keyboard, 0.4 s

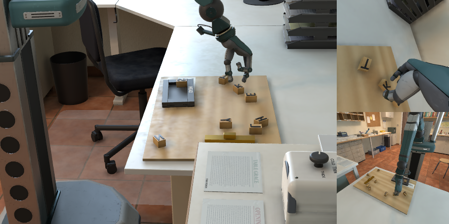R 190 676 1648, -9 95 -31, 92 20 34, 19, tips 15 23 124, 15 70 125, 6 43 74. Base. Camera 732, -2 43 90, 100 4 0

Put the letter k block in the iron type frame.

> d2 f20 s5 e1
